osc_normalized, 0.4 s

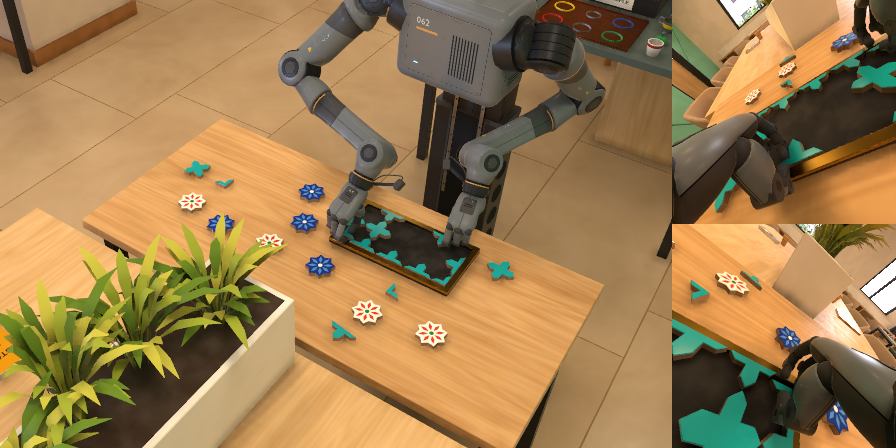R 425 -56 19, 0 -1 -100, 99 -12 0, 6, tips 17 30 108, 25 63 109, 6 44 75, -13 40 67. L 279 167 20, -1 -5 -100, -97 -25 2, 0, tips 17 -35 108, 25 -55 109, 6 -45 64, -14 -42 57. Base. Camera 1612 747 1364, -60 -43 -67, -60 80 3

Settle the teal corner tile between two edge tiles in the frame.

[-0.006, 0.000, -0.010, 0.000, 0.000, 0.000, 0.88, 0.000, 0.000, 0.000, 0.000, 0.000, 0.000, 0.000, 0.000, 0.000, 0.000, 0.000, 0.000, -0.004, 0.004, -0.018, 0.000, 0.000, 0.000, 0.99, 0.000, 0.000, 0.000, 0.000, 0.000, 0.000, 0.000, 0.000, 0.000, 0.000, 0.000, 0.000, 0.000, 0.000, 0.000]
